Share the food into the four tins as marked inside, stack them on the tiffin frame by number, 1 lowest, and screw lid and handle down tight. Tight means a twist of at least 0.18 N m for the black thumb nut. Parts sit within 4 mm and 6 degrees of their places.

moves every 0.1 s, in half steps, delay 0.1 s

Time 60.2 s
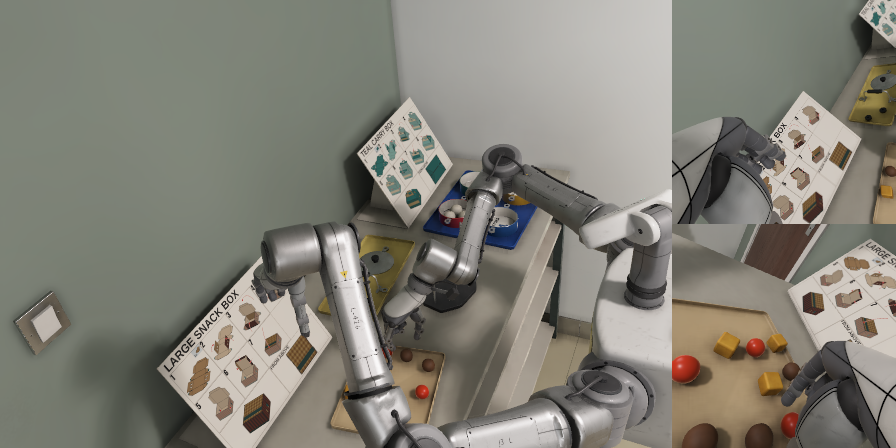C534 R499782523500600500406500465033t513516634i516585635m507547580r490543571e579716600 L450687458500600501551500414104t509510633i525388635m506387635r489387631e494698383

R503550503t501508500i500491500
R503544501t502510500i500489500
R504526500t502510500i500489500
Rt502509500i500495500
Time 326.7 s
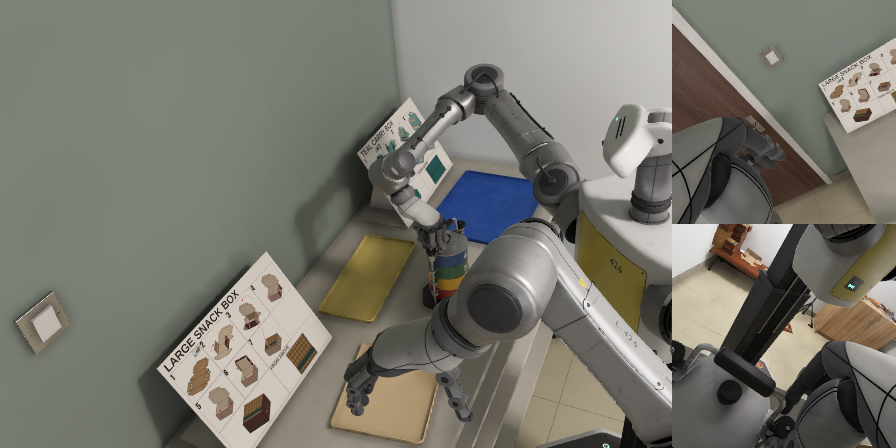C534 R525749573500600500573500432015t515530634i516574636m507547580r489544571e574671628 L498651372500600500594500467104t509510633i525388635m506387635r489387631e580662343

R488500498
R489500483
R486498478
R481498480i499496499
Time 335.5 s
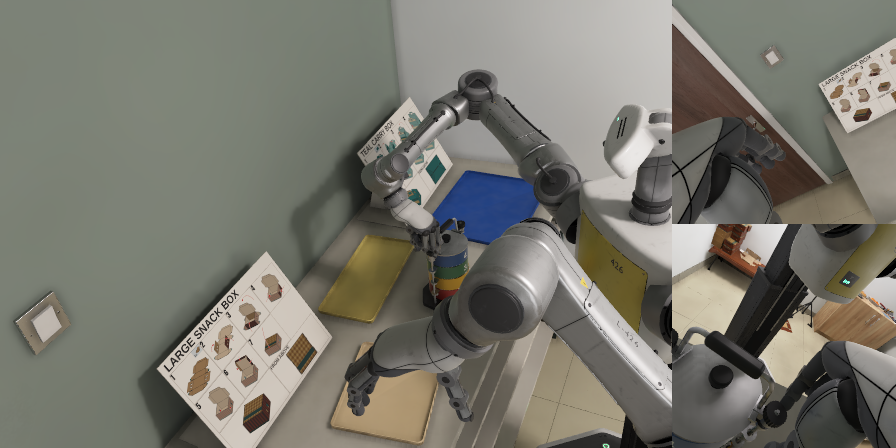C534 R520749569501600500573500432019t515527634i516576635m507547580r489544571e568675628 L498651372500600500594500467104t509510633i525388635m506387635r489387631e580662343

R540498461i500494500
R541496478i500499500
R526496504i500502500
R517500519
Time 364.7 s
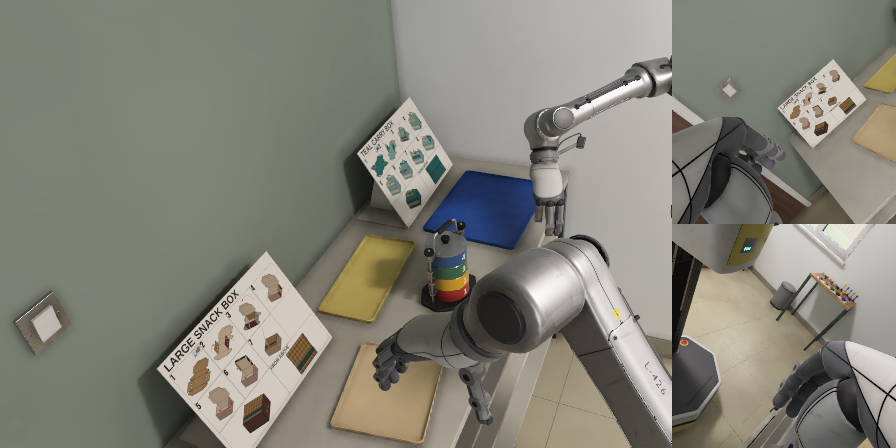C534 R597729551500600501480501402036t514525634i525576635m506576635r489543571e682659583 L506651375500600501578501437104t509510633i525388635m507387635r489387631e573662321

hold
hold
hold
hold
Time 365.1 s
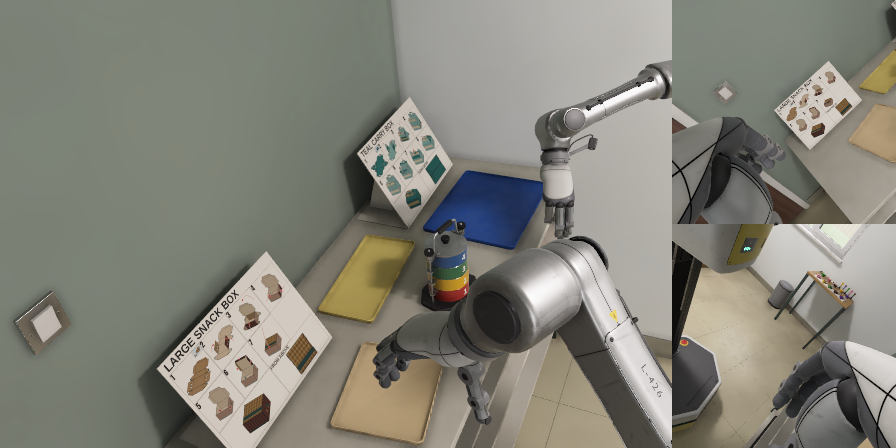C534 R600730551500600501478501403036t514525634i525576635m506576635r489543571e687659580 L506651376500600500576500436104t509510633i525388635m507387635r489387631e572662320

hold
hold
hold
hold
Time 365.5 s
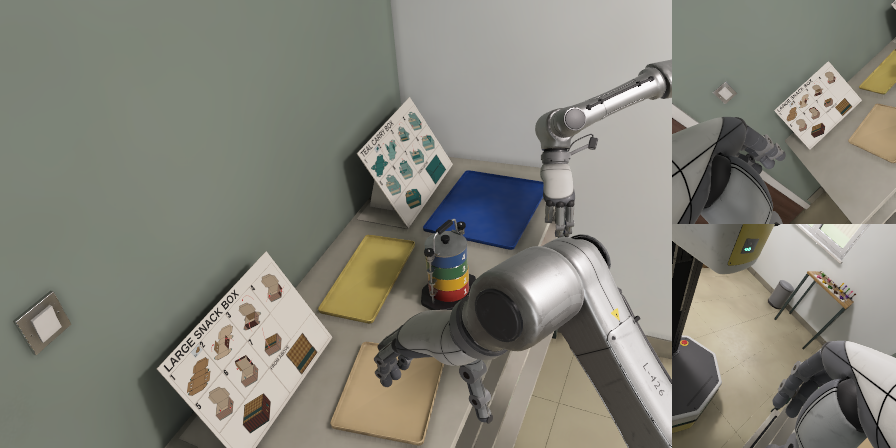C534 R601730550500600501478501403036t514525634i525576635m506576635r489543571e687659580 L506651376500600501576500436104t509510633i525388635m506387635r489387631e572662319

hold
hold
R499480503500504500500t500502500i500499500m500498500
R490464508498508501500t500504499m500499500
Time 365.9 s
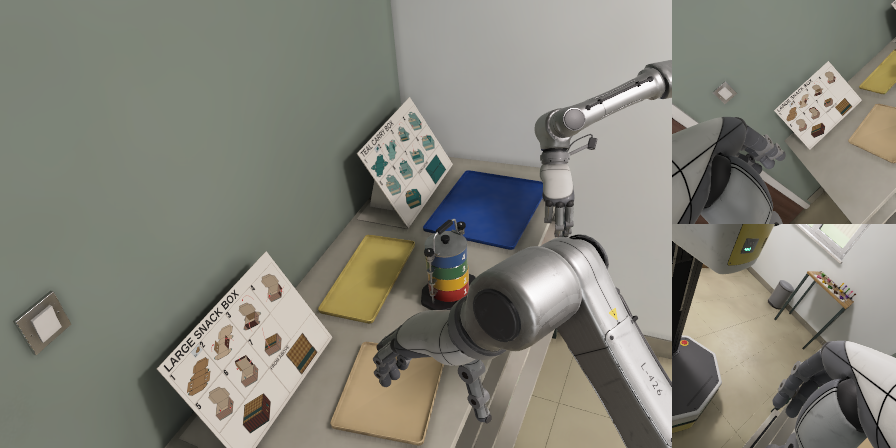C534 R601730550500600501478501403036t514525634i525576635m506576635r489543571e687659580 L506651376500600500576500436104t509510633i525388635m506387635r489387631e572662319

R476462521498520501500t501512498i500495500m500495499r500500497
R464468533500530500500t500501500i500499500m501500500r500501500
R455480538500536500500t500505499i500498499m500497499r500500499
R455490538500538500500t499494501i500501500m500502501r500500502
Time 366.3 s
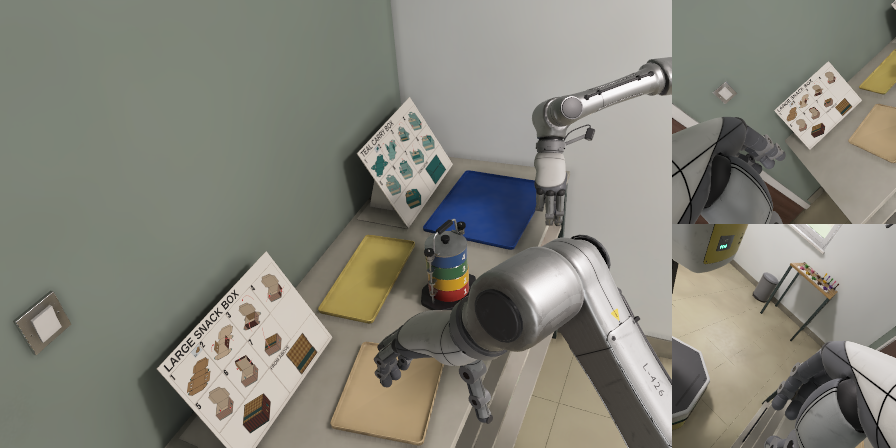C534 R596723555500600500465500406025t516532633i525573635m507573634r489544570e687659580 L506651376500600500576500436104t509510633i525388635m506387635r489387631e572662319

R457498538500538500500t499496501
R459502537501538502500r500500501
R461504536501538502500
R461506536503538501500
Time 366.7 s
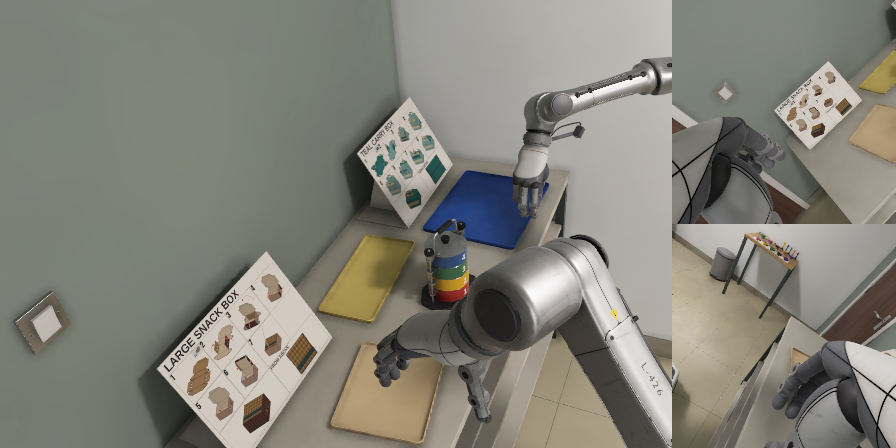C534 R586722563500600499441500419031t515527634i525574635m507575635r489544572e684660581 L506651376500600500576500436104t509510633i525388635m506387635r489387631e572662319

R462508533503538501500
R462508533501538502500
R462508533501538502500
R461508531501538502500
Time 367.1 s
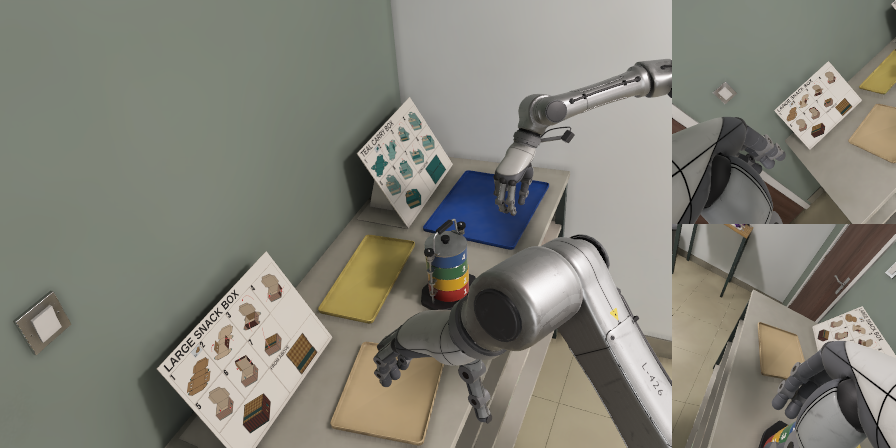C534 R577724571501600499419500441032t515527634i525574635m507575635r489544572e681661582 L506651376500600500576500436104t509510633i525388635m506387635r489387631e572662319

R463508531503538501500
R463508531503538501500
R464508533501538502500
R462508533501538502500
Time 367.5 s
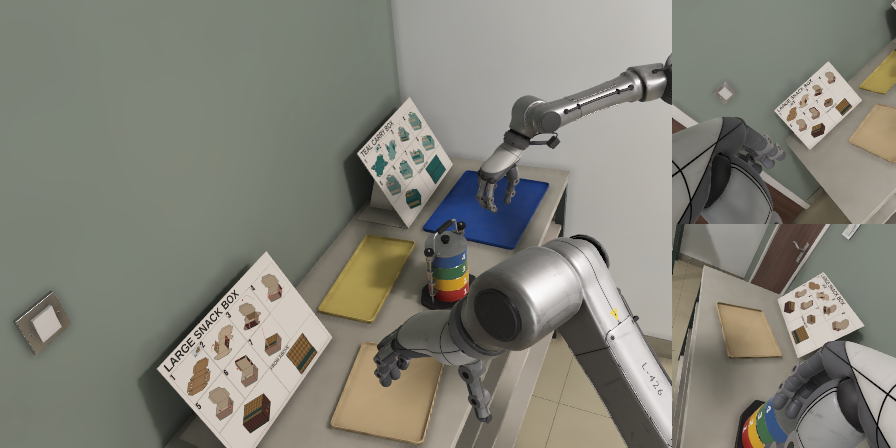C534 R569726577501600500408501462032t515527634i525574635m507575635r489544572e678663584 L506651376500600500576500436104t509510633i525388635m507387635r489387631e572662319

R462510533503538501500
R462512533503538501500
R462514533503538501500
R460516534501538502500
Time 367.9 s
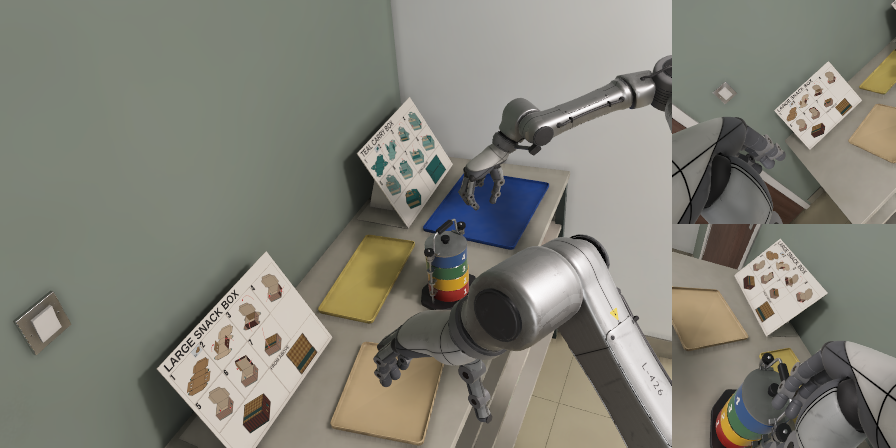C534 R560728586501600499400501492032t515527634i525574635m507575635r489544572e672668587 L506651376500600500576500436104t509510633i525388635m506387635r489387631e573662319

R460522534501538502500
R462528533503538501500
R468538527503538501500
R476546521503536501500
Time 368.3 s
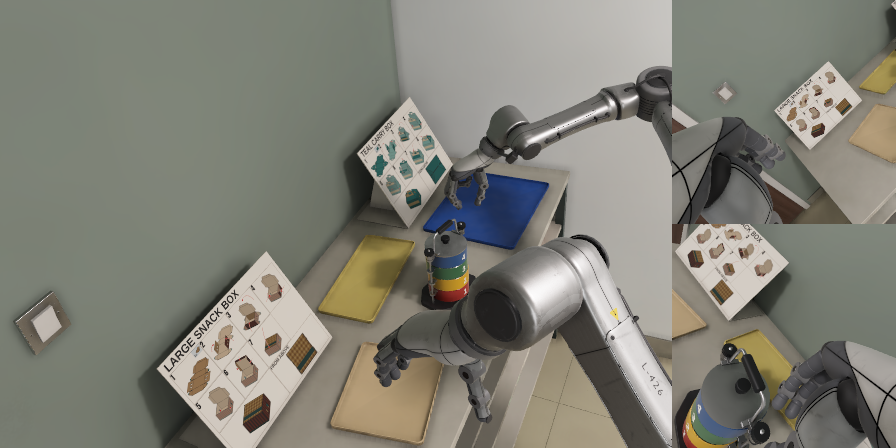C534 R551734593500600499402501519032t515527634i525574635m507575635r489544572e664676590 L506651376500600500576500436104t509510633i525388635m506387635r489387631e573662319

R489546509503526501500
R498538501503514501500
R501522497
R504508498
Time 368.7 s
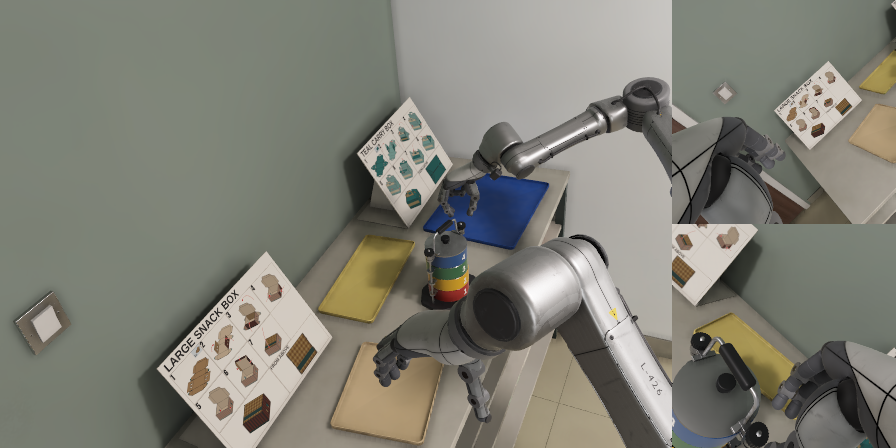C534 R549742595500600500406500534032t515527634i525574635m507575635r489544572e662680591 L506651376500600500576500436104t509510633i525388635m506387635r489387631e573662319

R502500499500500500500
hold
R501498497m500499500
R503506492500498500500
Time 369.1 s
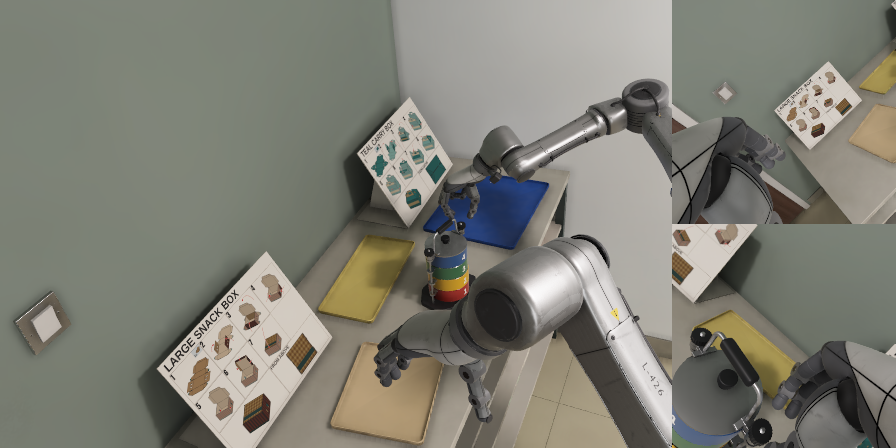C534 R549743595500600500406500535032t515527634i525574635m507575635r489544572e661681591 L506651376500600500576500436104t509510633i525388635m507387635r489387631e573662319

R504514488
R502520490500496500500
R502522495
R502520499500498500500
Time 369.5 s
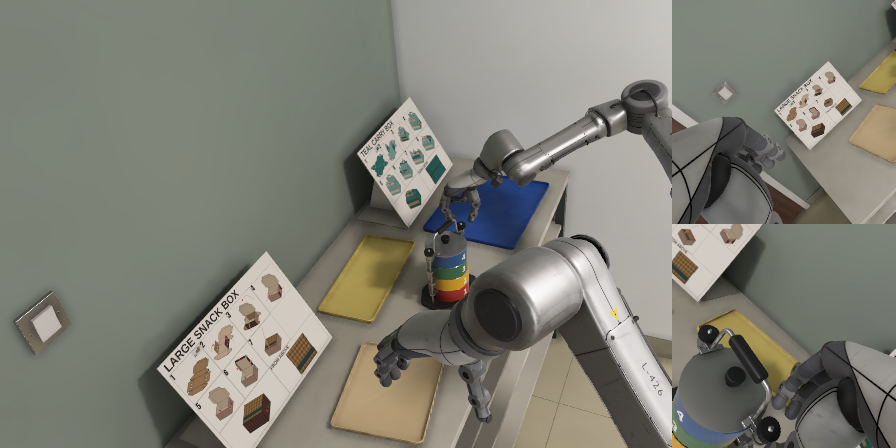C534 R549746594500600500406500533031t515527634i525574635m507574635r489544572e661682591 L506651376500600500576500436104t509510633i525388635m506387635r489387631e573662319

R502514499500498500500
hold
R501500497501498502500
hold
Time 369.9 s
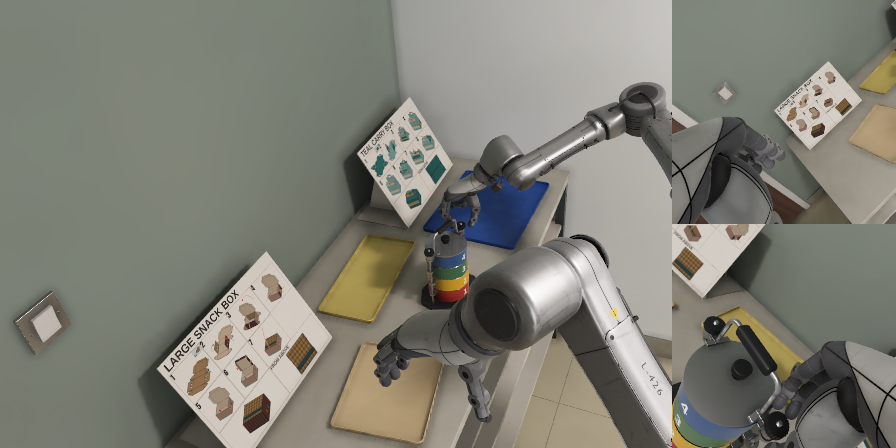C534 R549749594501600500405501532031t515527634i525574635m507574635r489544572e661683592 L506651376500600500576500436104t509510633i525388635m506387635r489387631e573662319

R504498498500500500500
hold
hold
R502498499500502500500t500503500i500499500m500498500
R502498499500504500500t501506500i500496500m500495500
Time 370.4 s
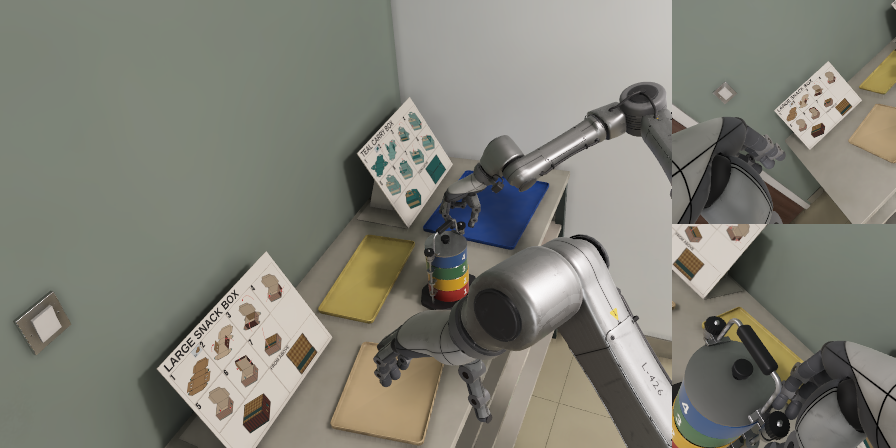C534 R549750594500600500405500532031t515527634i525574635m507573635r489544572e661683592 L506651376500600500576500436104t509510633i525388635m506387635r489387631e573662319

R502498499500508500500t501509500i500493500m500491500
R501496497500510500500t501505500i500490500m500495500
R501496497501516502500t501505500i500499500m500495500
R501498497500528500500t501507498i499498499m500497498r500500499
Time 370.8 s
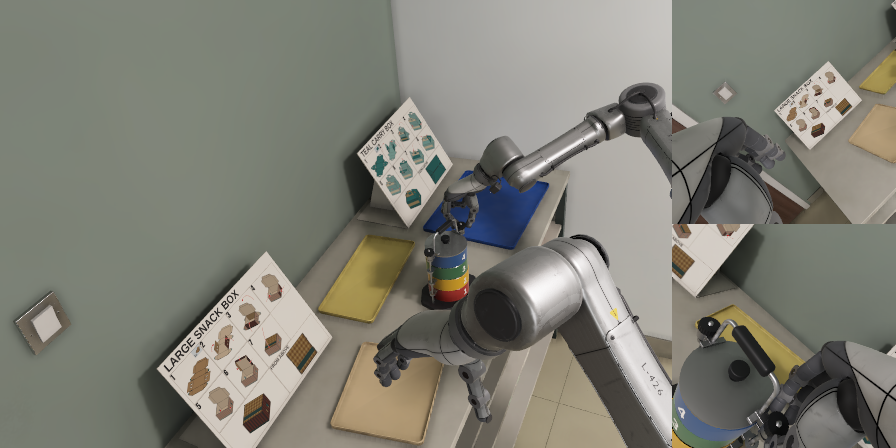C534 R549749594500600500407500538020t515532635i526569636m507568636r489544572e661683592 L506651376500600500576500436104t509510633i525388635m506387635r489387631e573662319

R503498497500550500500t502518494i498494497m500493496r500500497
R500498496500568500500t503527489i498488496m499489494e456530503
R499498498502580499500t503528489i498487496m499487494r500500497
R499498498502582499500t503528489i498486496r500500497
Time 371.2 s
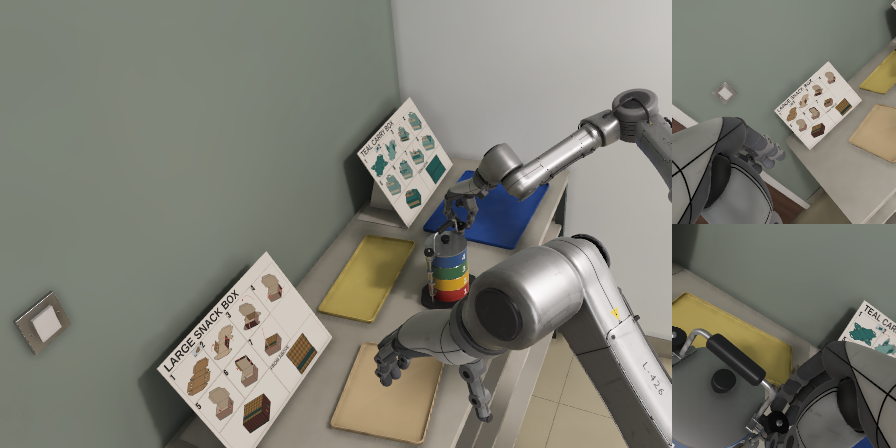C534 R549750594500600499428501570017t516535634i525569635m506566635r489544569e657687592 L506651376500600500576500436104t509510633i525388635m506387635r489387631e573662319

R499496498502582499500t503527489i498487496r500500497
R499496498502578499500t503527489m500488495r500500497
R499496498502550499500t503527489r500501497
R501496497502520499500t502528489r500501497
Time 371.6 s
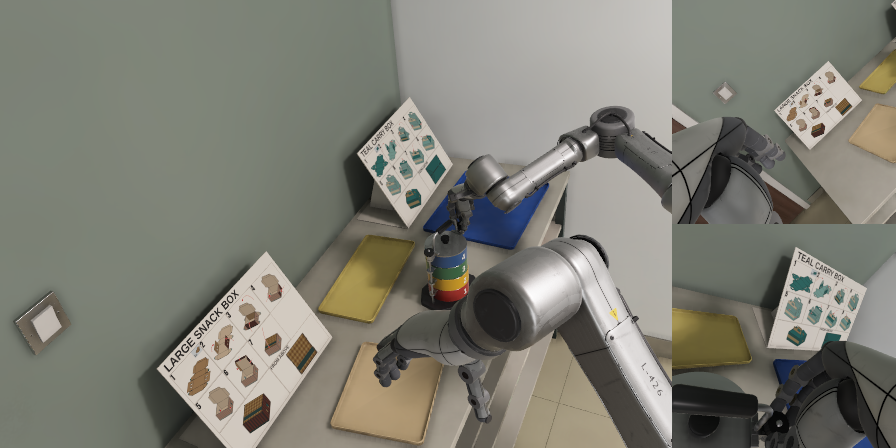C534 R548750593500600500476500597016t516535634i526568635m506566635r489544565e644695592 L506651376500600500576500436104t509510633i525388635m507387635r489387631e573662319

Rt502527490r500501497
Rt502527490r500501497
Rt502527490
Rt502527489r500501499
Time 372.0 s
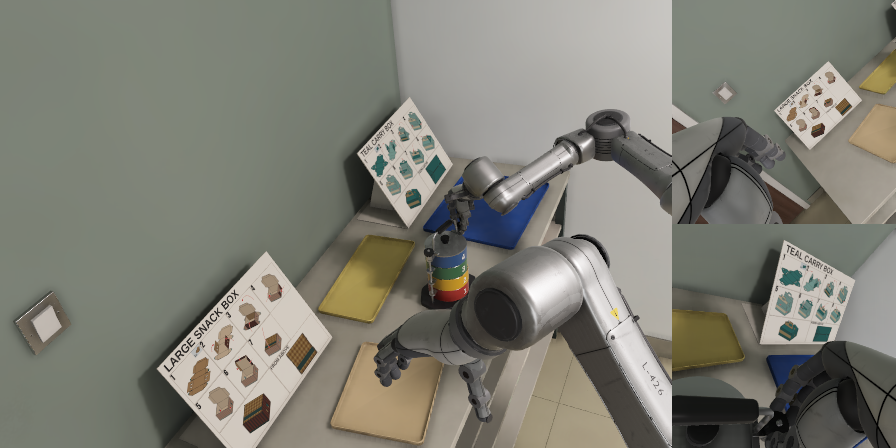C534 R548750593500600500479500598016t516535634i526568635m506566635r489545561e641697591 L506651376500600500576500436104t509510633i525388635m507387635r489387631e573662319

R502496499t502527489r500501499
Rt502527489
Rt502527490
Rt502527490
Rt502527490
Rt502527489
R502496499500494500500t501514496i499493498m500494498
R502496499500478500500t500501500i500499500m500499500
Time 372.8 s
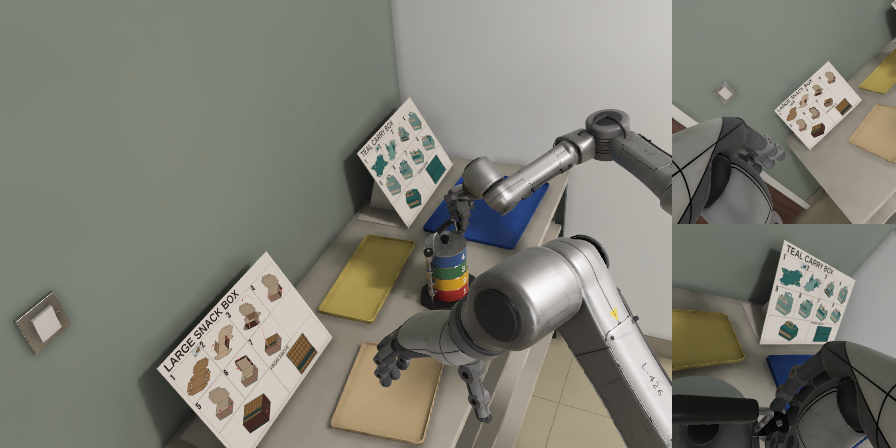C534 R548750593500600500479500598016t516535634i526568635m506566635r489546560e641697591 L506651376500600500576500436104t509510633i525388635m506387635r489387631e573662319

R502496499500456500500t500499500i500501500m500501500
R504496498498434501500
R504496498498422501500t500500499i500501500m500501500e562456502
R504496498499418503500i500501500m500501500
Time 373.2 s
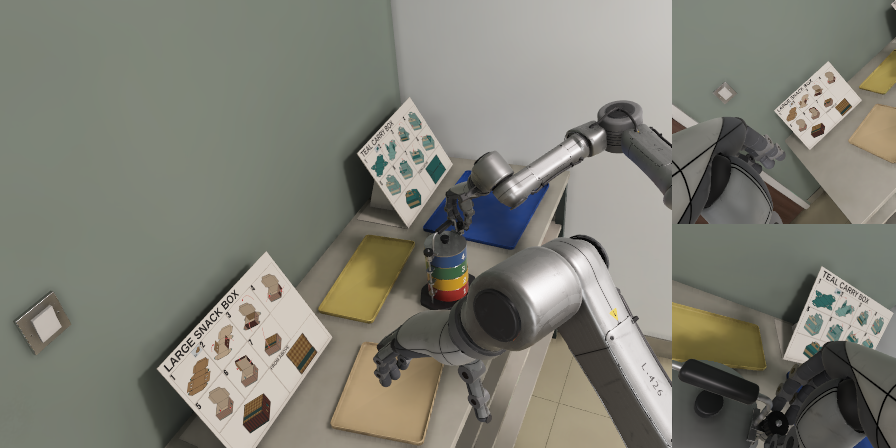C534 R549749594501600500446500584020t516533634i526571636m506568635r489546560e649693592 L506651376500600500576500436104t509510633i525388635m506387635r489387631e573662319

R501498497499416503500t499495500i500504500m500505500r500500501
R502498499498416501500i499505499m500506499r500498505
R502496499499434503500m501506499r500497507
R503496501499466503500i499500500m501502500r500497507
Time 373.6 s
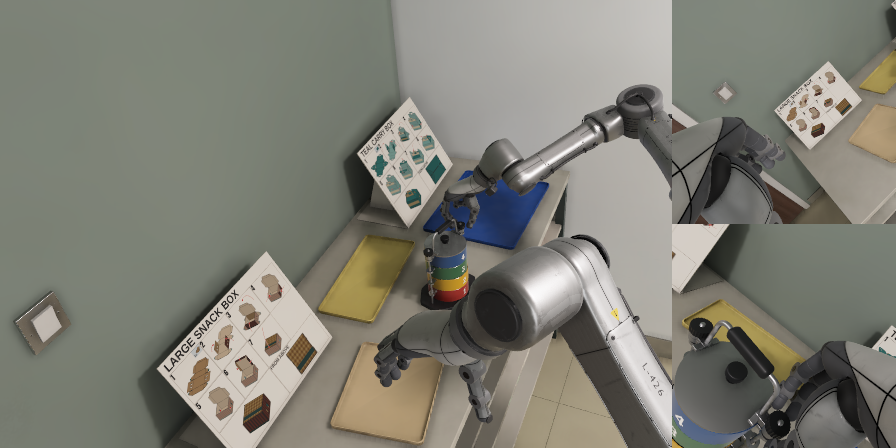C534 R549749594501600500408501540029t515529634i526575635m506573635r489545563e659684592 L506651376500600500576500436104t509510633i525388635m506387635r489387631e573662319

Ri500498501r500499506
R502498499m500499501r500500504
hold
Rt501504500i500497500m500497500r500500501
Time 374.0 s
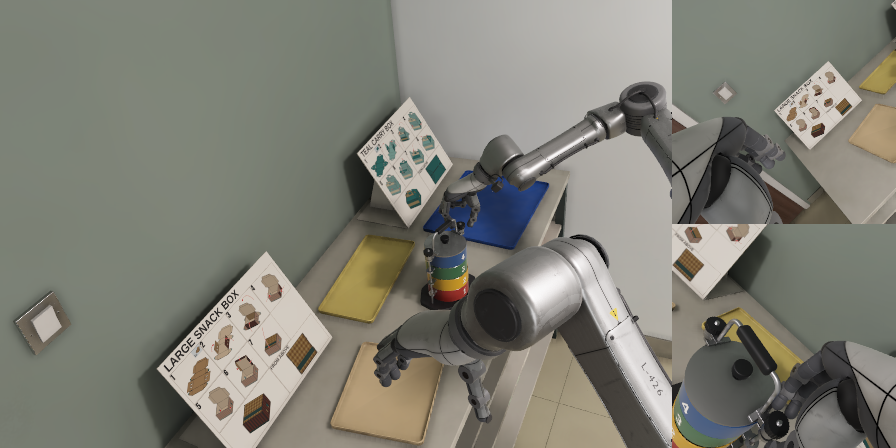C534 R549749594500600500405500532030t515528634i525574636m507574635r489543570e661683592 L506651376500600500576500436104t509510633i525388635m507387635r489387631e573662319

R504498498500504500500t501507500i500494500m500494500r500500501
R504498498500506500500t502510500i500494500m500491500
R501498497500508500500t501504500i500499500m500495500
R501498497500512500500t500499500i500496499m500498499
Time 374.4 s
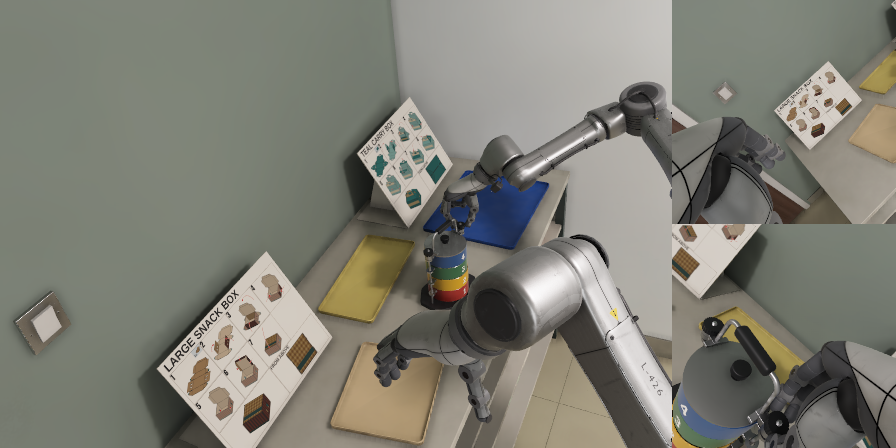C534 R548749594500600499406500535019t516534635i526570636m507569636r489543571e661683592 L506651376500600500576500436104t509510633i525388635m507387635r489387631e573662319

R503498497500520500500t501510497i499492498m499494497r500500499
R504500498502538499500t502521493i498487496m499490495r500500497
R503498497502562499500t503526490i498486495m499487494
R503498497500576500500t503527489i497484494m500487494r500500497
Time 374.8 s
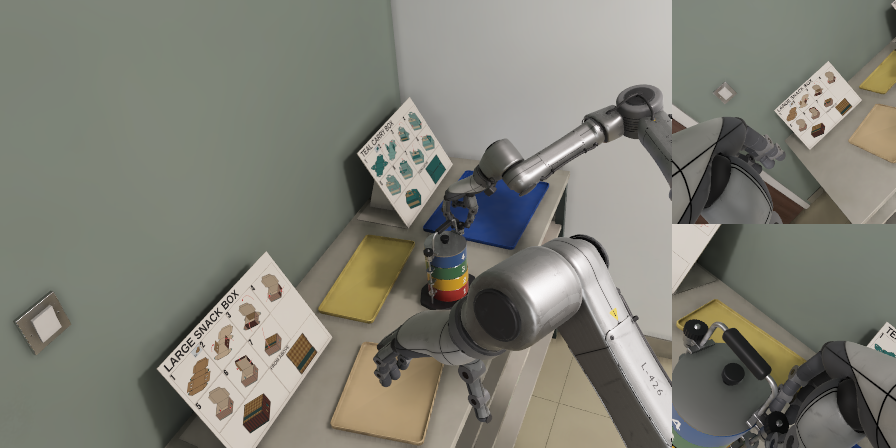C534 R549749594500600500415500553017t516535634i526569636m506567635r489543569e659684592 L506651376500600500576500436104t509510633i525388635m507387635r489387631e573662319

R501498497500582500500t503526489m500489495r500500497
R498496496502582499500t502526490r500500497e428546500
R498496496502584499500t502526490m499490496r500500497
R498496496502566499500t503527489r500501497
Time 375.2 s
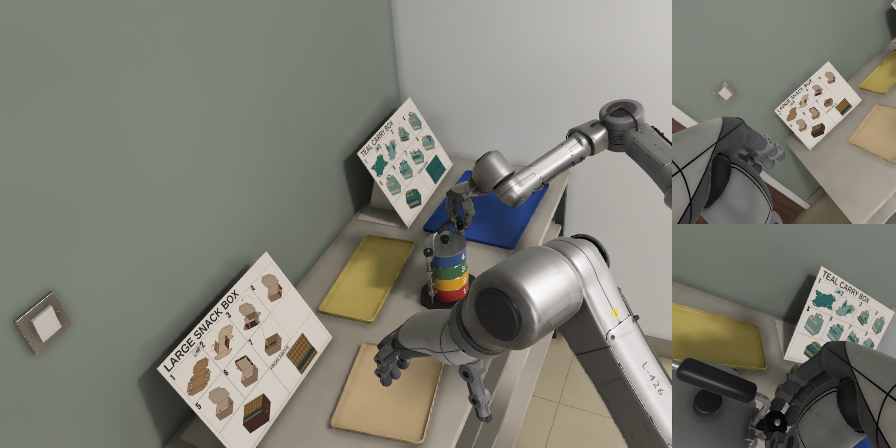C534 R549749594500600499458500591016t516535634i527568635m507566634r489543566e650692592 L506651376500600500576500436104t509510633i525388635m507387635r489387631e573662319

R499498498502534499500t503527489i497485495r500501497
Rt503527489r500501497
Rt503527489
Rt503527489r500501498
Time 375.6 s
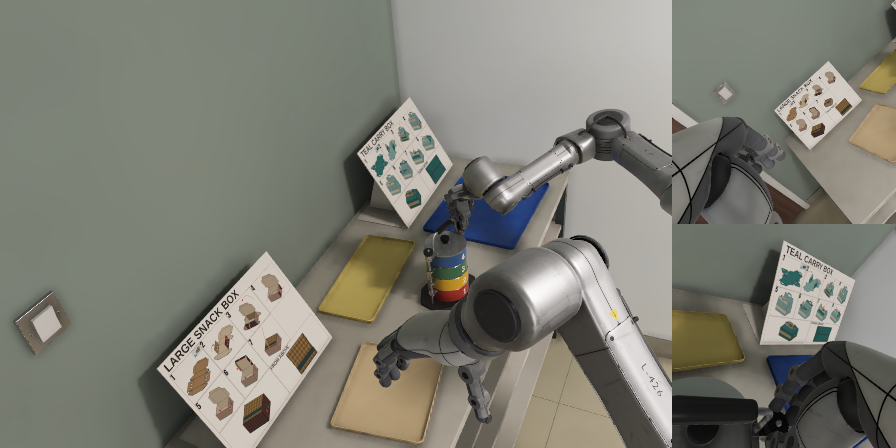C534 R548749593499600500479500598016t516535634i527568635m506566635r489545562e641697591 L506651376500600500576500436104t509510633i525388635m507387635r489387631e573662319

R502498499500494500500t501514496i498493498m500495498r500501500
R502498499500478500500t500499500i499500500m500499500r500500501
R503498501500456500500i500501500m500501500
R502498499500436500500r500499501
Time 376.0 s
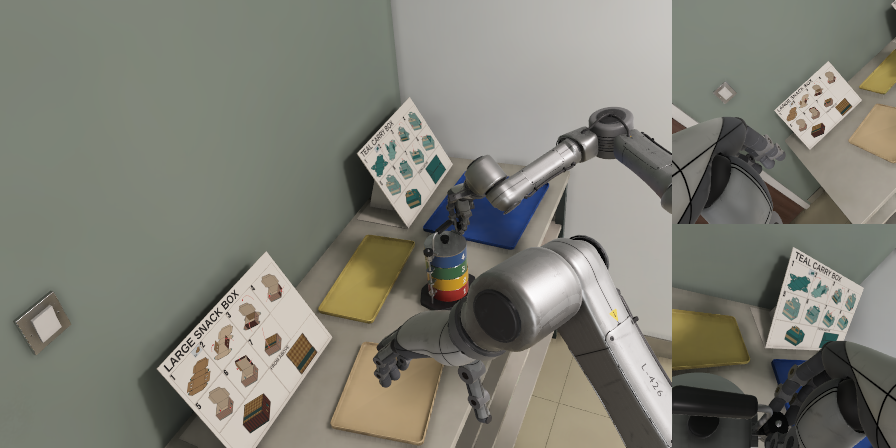C534 R548749593500600500464500593019t516533634i527569636m506567635r489545562e646695592 L506651376500600500576500436104t509510633i525388635m506387635r489387631e573662319

R504498498500422500500t500500499i500501500m500501500
R504498498498416501500i500501500m500501500
R504496498498416501500t499496500i500504500m500505500
R502496499498416501500i499504500m500506500r500499504
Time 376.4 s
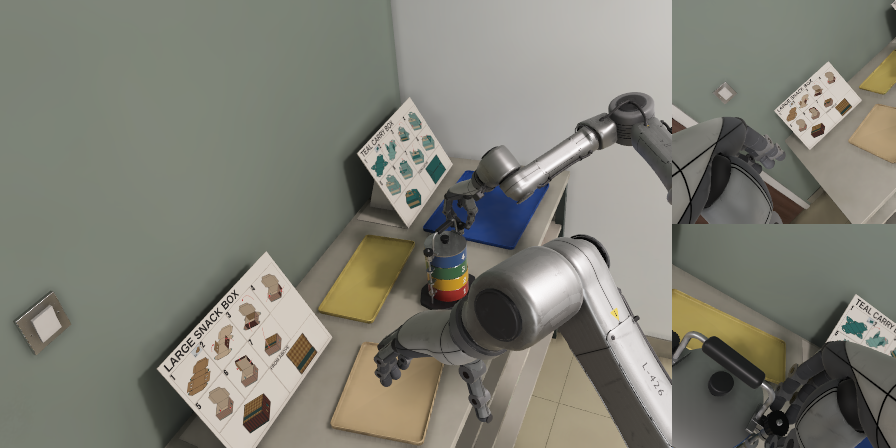C534 R549749594501600500423501564021t516533633i527571636m506569635r489544562e655689592 L506651376500600500576500436104t509510633i525388635m506387635r489387631e573662319

R502496499499434503500m501506500r500499506
R502496499499466503500i499500499m501502500r500499506
R502498499t500499500i499499499m500499500r500500505
Ri499499500
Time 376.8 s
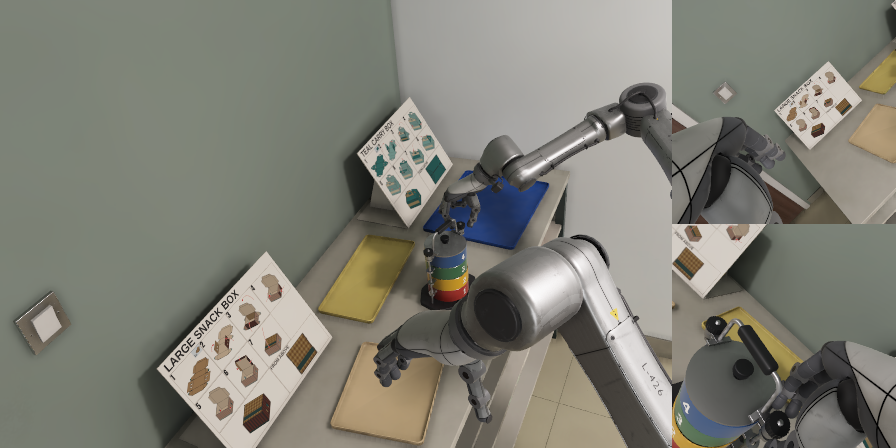C534 R549749593500600500405500531029t515529634i526574635m507575635r489543569e661683592 L506651376500600500576500436104t509510633i525388635m507387635r489387631e573662319

hold
hold
hold
R504498498
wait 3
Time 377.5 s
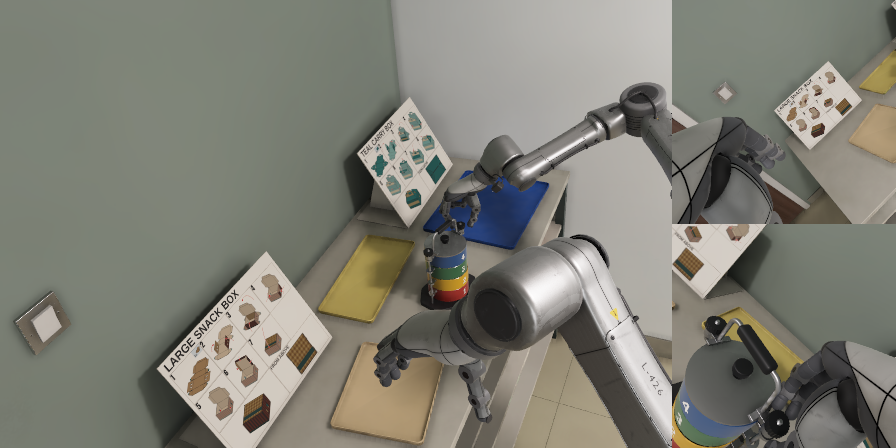C534 R549749594500600500405500532029t515528634i525573635m506573635r489543571e661683592 L506651376500600500576500436104t509510633i525388635m506387635r489387631e573662319

R501498497500502500500t500502500i500497500m500497500
R501498497500504500500t501506500i500493500m500494500
R504498498500506500500t501509500i500493500m500491500
R504498498500510500500t500503500i500499499m501500500e494500500
R504498498500518500500t500504498i499496498m500498498
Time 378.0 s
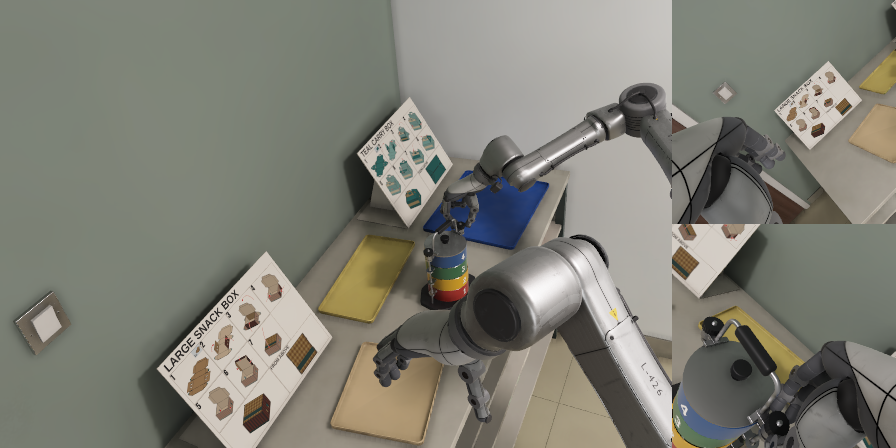C534 R549749594500600500406500535020t516534634i526570636m507569636r489543571e661683592 L506651376500600500576500436104t509510633i525388635m506387635r489387631e573662319

R503498497500528500500t501514495i498490497m500493496r500500497
R503500497500548500500t502520492i498487496m499489495
R501498497500568500500t501519493r500500497
R502498499502580499500t501520493i498487496m499489496r500500497
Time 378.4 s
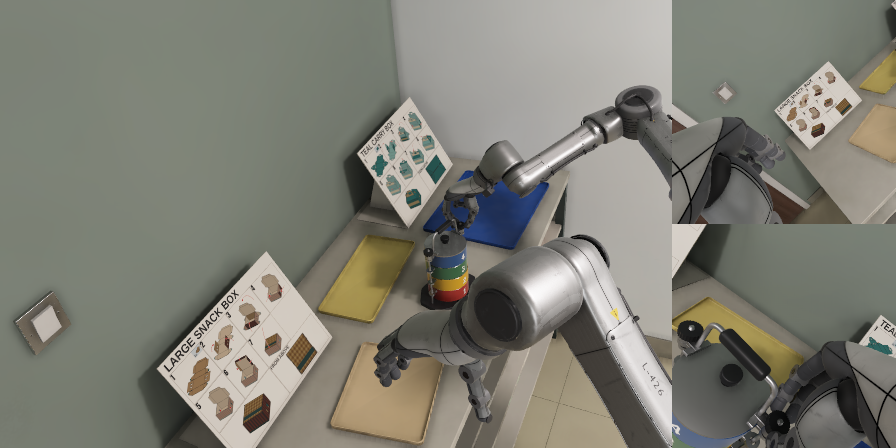C534 R549750593500600499423501564017t516536633i526569635m506568634r489543568e657687592 L506651376500600500576500436104t509510633i525388635m507387635r489387631e573662319

R502498499502584499500t501521492i498487496r500500497
R502498499502584499500t502522492r500500497e425544497
R501498497502576499500t502523491m500493497r500501497
R498498496502548499500t502523491i497486495m500497498r500501497
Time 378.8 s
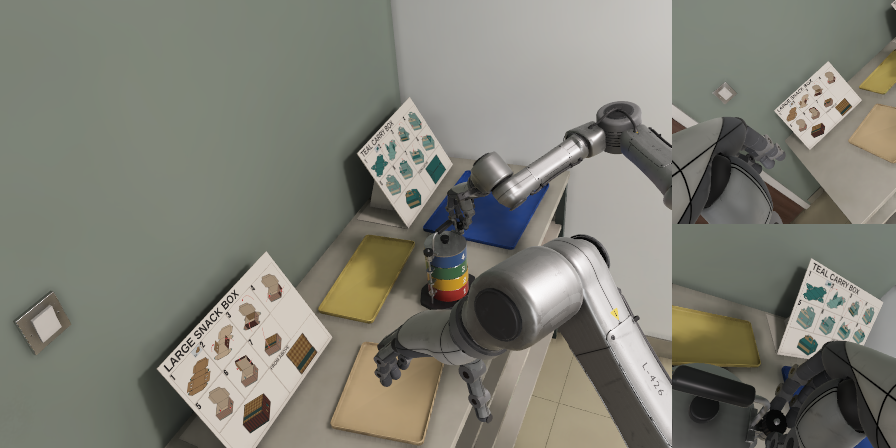C534 R549749594499600500471500596015t516535633i527569635m506563633r489544564e644695592 L506651376500600500576500436104t509510633i525388635m506387635r489387631e573662319

R499498498502520499500t502523491m501498499r500501497
Rt502523491r500501498
R500498500t501522491
R502498499500500500500t501522491m500496498r500502499
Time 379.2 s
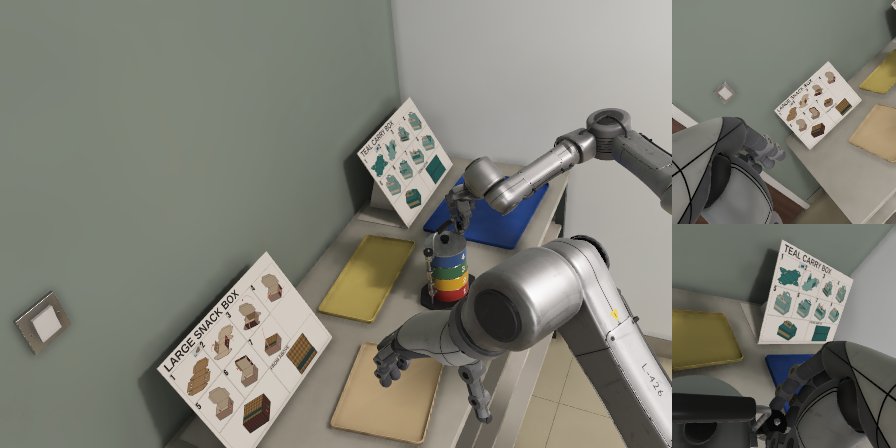C534 R549749593500600501480499598015t516536633i527569635m507564633r489545561e642696591 L506651376500600500576500436104t509510633i525388635m506387635r489387631e573662319

Rt501522491
Rt501522491i497485495
Rt501522492m500496499
Rt501519493i497487496m500497499
R499498498498486501500t500508498i499495499m500499500
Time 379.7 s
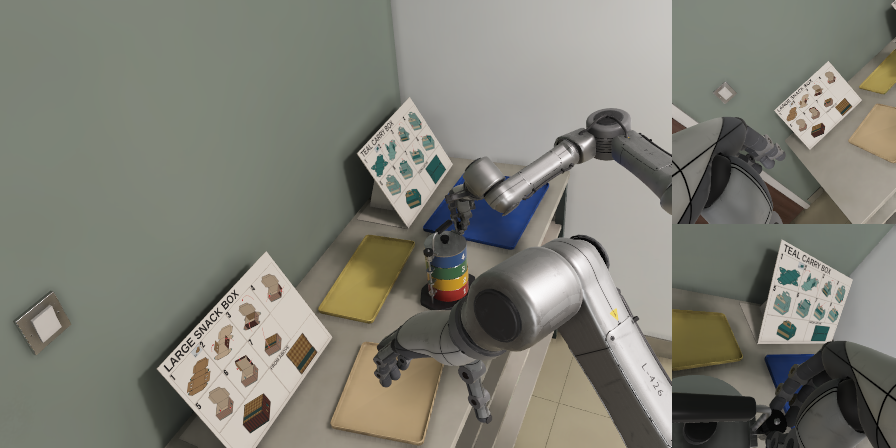C534 R549749593500600501480499598015t516536633i527569635m507564633r489547560e642696591 L506651376500600500576500436104t509510633i525388635m507387635r489387631e573662319

R497498499497470499500t500499500i500501500m500500499
R497498499497448499500m500501500
R499498498500430500500
R501498497501418502500t500500499i500501500m500502501
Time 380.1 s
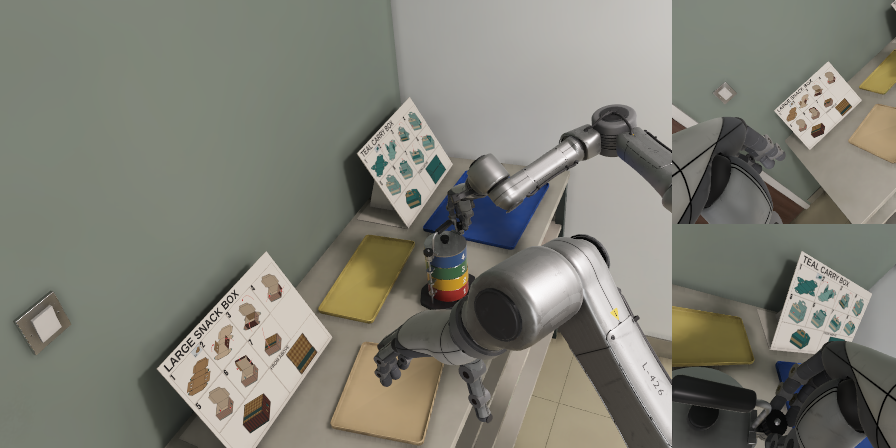C534 R549749594501600500461501592019t516534633i527571635m506565633r489547560e646694592 L506651376500600500576500436104t509510633i525388635m506387635r489387631e573662319

R501498497499416503500t500499500i500502500m500502500
R501498497498416501500t500498500i500503500m500502500
R501496497498418501500m501502499
R502496499499444503500i500499500
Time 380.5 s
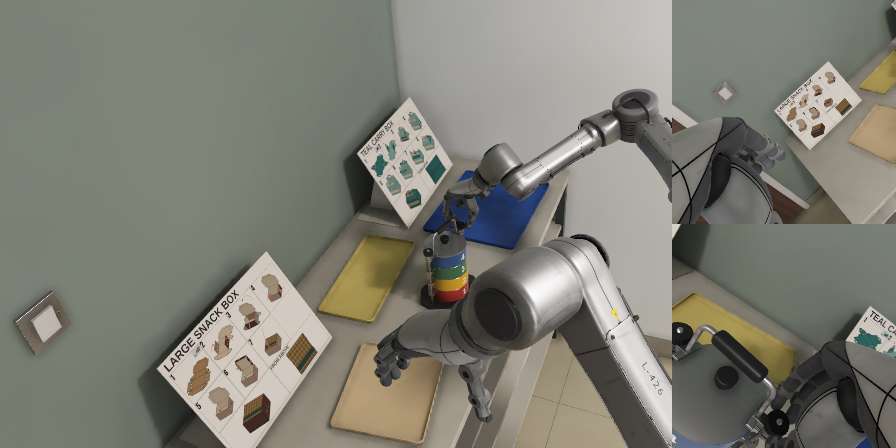C534 R549750593501600500412501548023t516532633i527574635m506569634r489547560e660685592 L506651376500600500576500436104t509510633i525388635m506387635r489387631e573662319

R502496499499476503500
R504498498
hold
Rm500499500
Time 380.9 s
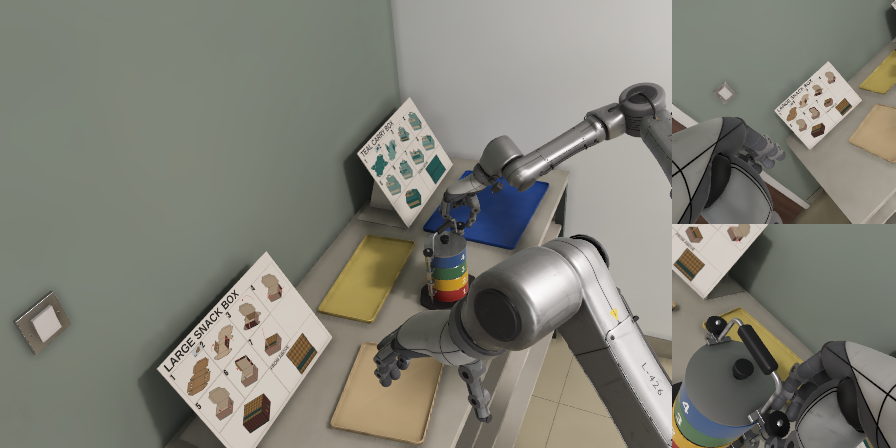C534 R549750593500600500405500532023t516532633i527572635m507570633r489547560e661683592 L506651376500600500576500436104t509510633i525388635m506387635r489387631e573662319

Rm500498500
hold
R504498498
Rm499498499
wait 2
R504496498500502500500t500499501i499497500m500504502r500497511
R502496499500504500500t500502501i499495500
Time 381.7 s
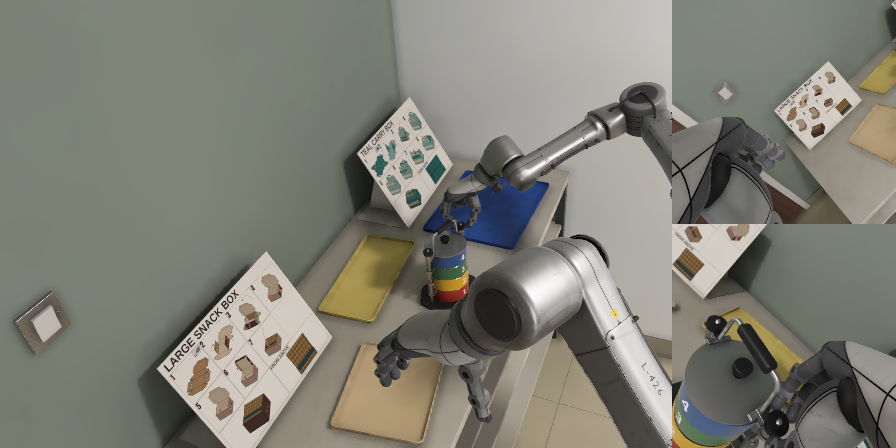C534 R549750594500600500405500532023t516532633i527572635m506569633r489546561e661683592 L506651376500600500576500436104t509510633i525388635m506387635r489387631e573662319

R502498499500506500500t501506501i499497500
R502498499500510500500t500501500m500500501
R504498498501518502500t500507498i499494498m500495499r500500499
R504498498500528500500t501516494i498490497m500491497r500500497
